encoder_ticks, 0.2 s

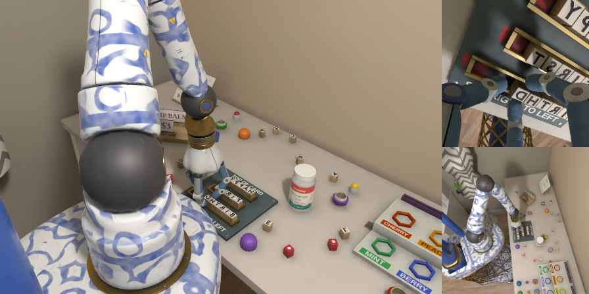R joints -34 37 -26 137 48 17 76, 356 37 764, -2 -6 -100, -36 -93 6, 26, tips 0 -21 146, 19 11 146, -18 10 146. Torso joints 507. Base. Camera -235 -273 1361, 75 34 -56, 42 -91 0
1663,2467,1747,3605,2600,2241,2911,26,0,-21,146,19,11,146,-18,10,146,507,0,0,2048

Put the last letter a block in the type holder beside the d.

1624,2441,1700,3612,2567,2271,2938,27,0,-21,146,19,11,147,-19,11,147,507,0,0,2048
